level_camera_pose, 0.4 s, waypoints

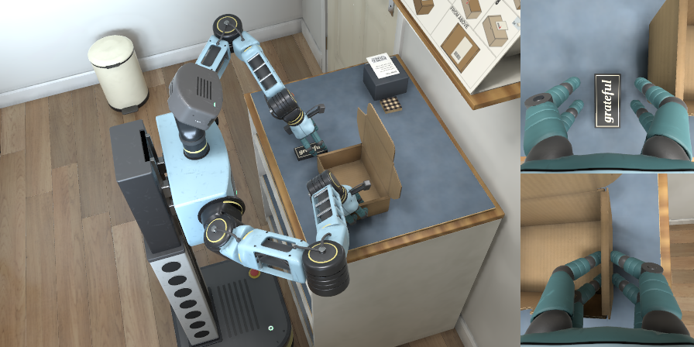R 150 1362 914, 45 86 23, 25 12 -96, 3, tips 18 -10 130, 19 10 130, -19 12 130, -19 -7 131. L 42 1358 1187, 41 91 11, 26 0 -97, 71, tips 18 44 131, 19 -44 131, -19 -43 131, -19 43 132. Base. Camera 1422, -8 78 62, 100 10 0
R538840479545586523525512404003t500500500i500500500m500500500r500500500 L511840547541591511526500403071t500500500i500500500m500500500r500500500 B500500500

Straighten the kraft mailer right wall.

R538840479545586523525512404011t500495500i500505500m500505500r500495500 L511845547541590512527500404072
